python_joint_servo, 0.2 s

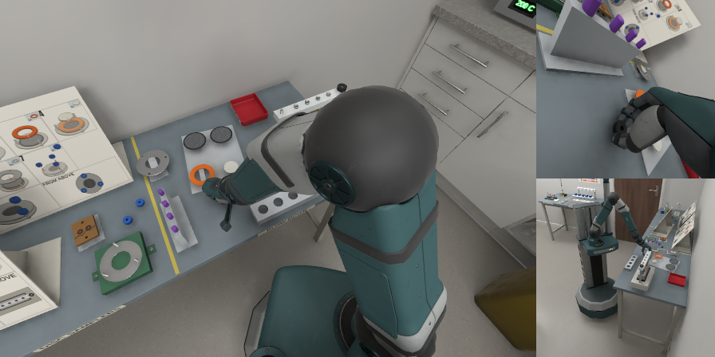R joints -59 23 131 -12 -18, 303 407 797, 18 -6 -98, 30 95 0, 21, tips 15 27 124, 24 62 125, 6 63 125. Torso joints 525. Base. Camera 7 190 1462, 51 13 -85, 25 -97 0
arm.servo_j([-1.024, 0.406, 2.278, -0.211, -0.305])
arm.gripper.move(0.021)
arm.move_thumb(0.015, 0.027, 0.124)
arm.move_index(0.024, 0.062, 0.125)
arm.move_middle(0.006, 0.063, 0.125)
torso.move(0.525)
base.move(0.000, 0.000, 0.000)

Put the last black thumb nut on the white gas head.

arm.servo_j([-1.023, 0.382, 2.281, -0.188, -0.307])
arm.gripper.move(0.006)
arm.move_thumb(0.016, 0.040, 0.121)
arm.move_index(0.023, 0.056, 0.124)
arm.move_middle(0.006, 0.056, 0.123)
